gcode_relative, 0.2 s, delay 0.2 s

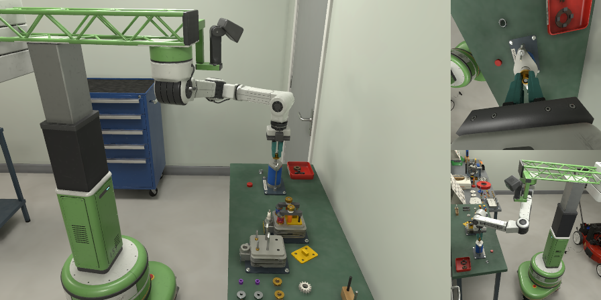R 703 213 167, 0 0 -100, 99 14 0, 15. Base. Camera 694 -1088 807, -15 89 -44, 99 17 0

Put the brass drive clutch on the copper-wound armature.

G91 G1 X0.1 Y0.3 Z-4.1 A0.0 B0.0 C0.0 S24.7
